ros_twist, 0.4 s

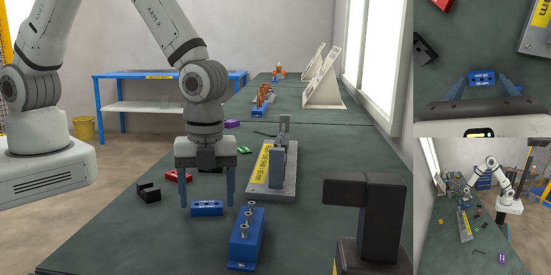R 210 -480 27, 0 0 -100, 76 -65 0, 76. Base. Camera -192 -951 323, 63 73 -27, 75 -66 -2

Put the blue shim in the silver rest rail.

twist: {linear: {x: -0.001, y: 0.000, z: -0.022}, angular: {x: 0.00, y: 0.00, z: 0.00}}
gripper: {position: 0.049}
cmd_vel: {linear: {x: 0.000, y: 0.000}, angular: {z: 0.000}}
